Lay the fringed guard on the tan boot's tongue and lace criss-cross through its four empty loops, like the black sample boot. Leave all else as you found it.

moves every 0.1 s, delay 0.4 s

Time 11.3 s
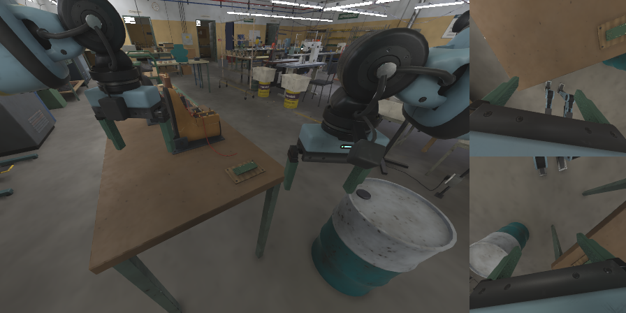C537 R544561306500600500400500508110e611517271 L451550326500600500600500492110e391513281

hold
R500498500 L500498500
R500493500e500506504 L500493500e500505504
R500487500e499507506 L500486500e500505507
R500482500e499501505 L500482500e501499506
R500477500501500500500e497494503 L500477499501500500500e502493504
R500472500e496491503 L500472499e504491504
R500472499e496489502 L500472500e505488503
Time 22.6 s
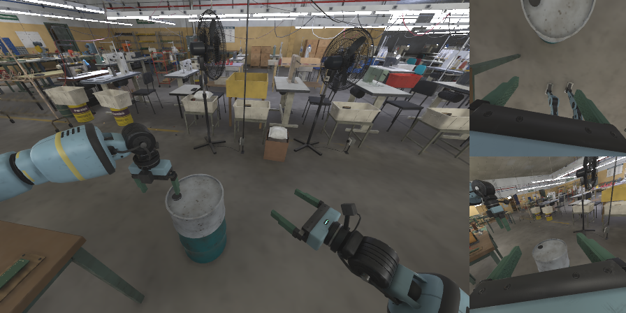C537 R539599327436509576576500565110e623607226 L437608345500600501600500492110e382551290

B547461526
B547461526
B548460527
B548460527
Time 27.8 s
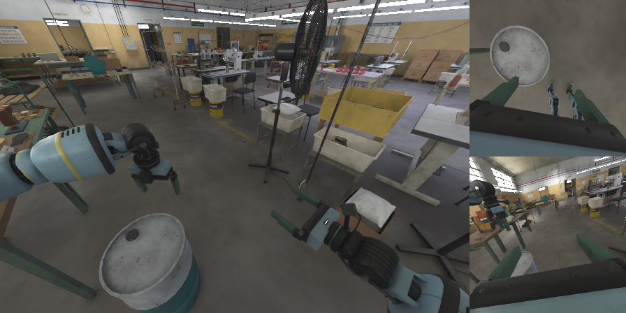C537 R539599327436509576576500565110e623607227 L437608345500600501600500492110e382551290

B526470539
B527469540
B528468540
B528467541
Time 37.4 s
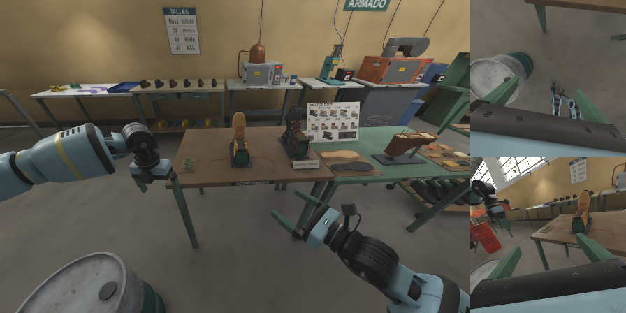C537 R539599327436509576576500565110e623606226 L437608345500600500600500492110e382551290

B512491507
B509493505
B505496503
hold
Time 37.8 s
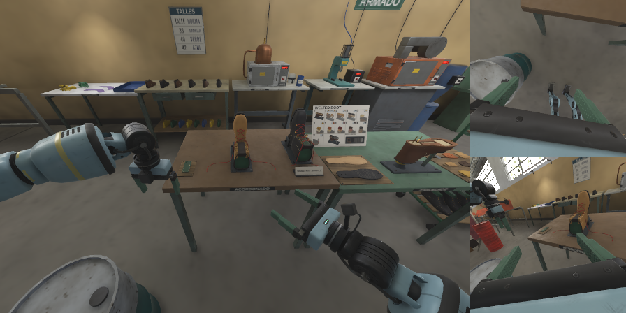C537 R539599327436509576576500565110e623606226 L437608345500600500600500492110e381551289

hold
hold
hold
hold
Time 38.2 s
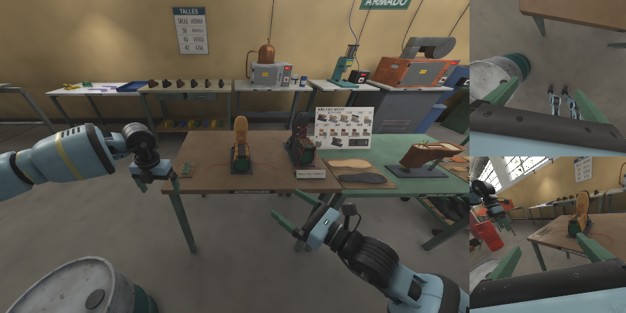C537 R539599327436509576576500565110e623606226 L437608345500600500600500492110e381551289

hold
B506500501
B516500502
B528499503
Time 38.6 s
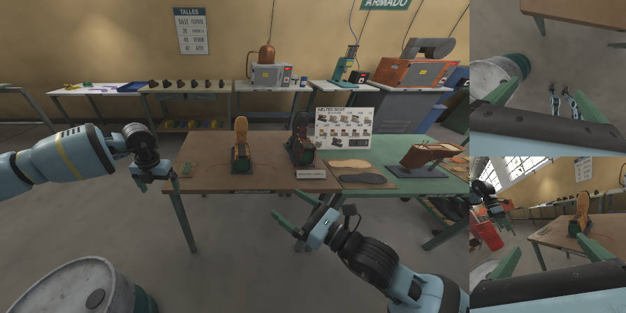C537 R539599327436509576576500565110e623607226 L437608345500600501600500492110e382551290

B539499504
B548499506
B554499506
B560498507
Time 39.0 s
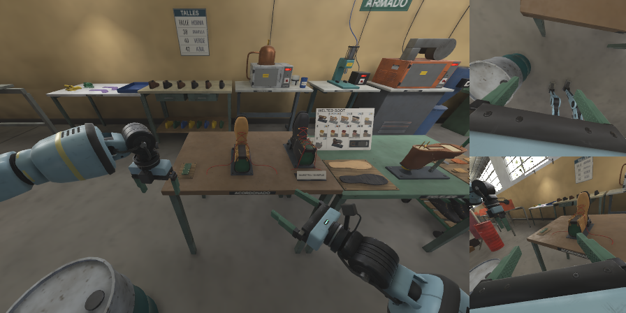C537 R539599327436508576576500565110e623607228 L437607345500600501600500492110e382551291

B565498507
B567498508
B568499508
B566499508
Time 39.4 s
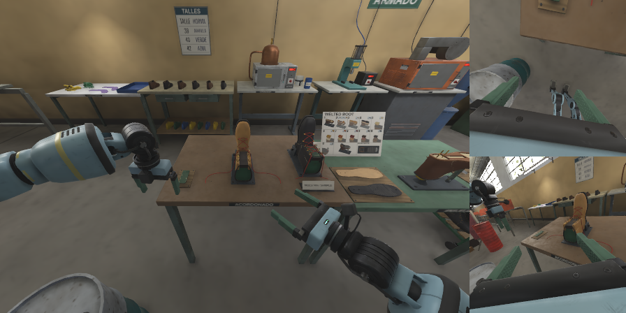C537 R539599327436509576576500565110e623607227 L437608345500600501600500492110e382551290

B562499507
B556498507
B549498506
B541499505
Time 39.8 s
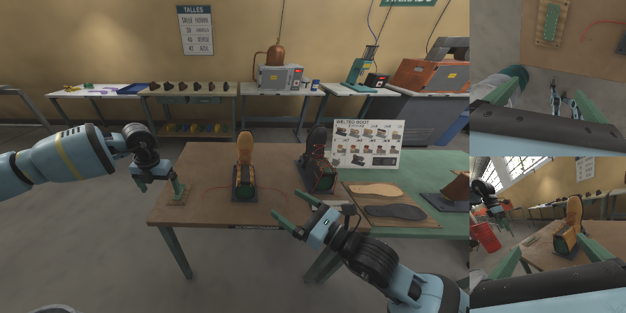C537 R539599327436509576576500565110e623607226 L437608345500600500600500492110e381551290

B532500503
B521500502
B510499501
hold
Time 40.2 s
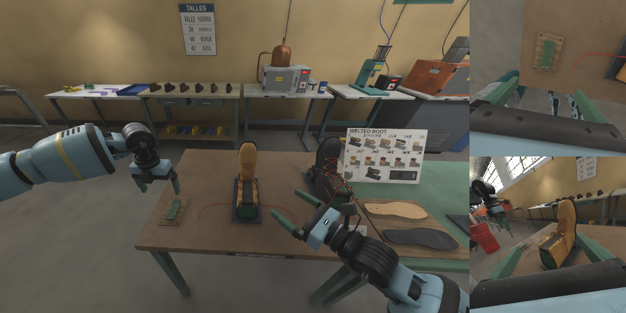C537 R539599327436509576576500565110e623606226 L437608345500600500600500492110e382551289

hold
hold
hold
hold
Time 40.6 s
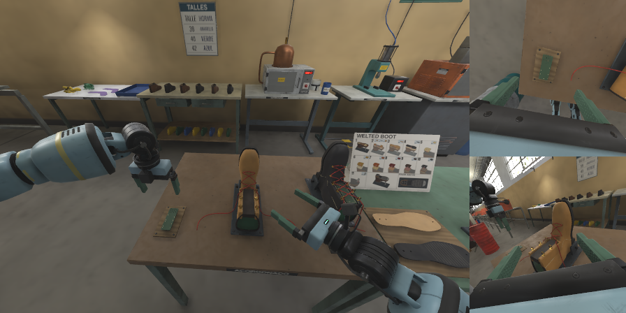C537 R539600327436509576576500565110e623606225 L437608345500600500600500492110e382551289

hold
hold
hold
hold
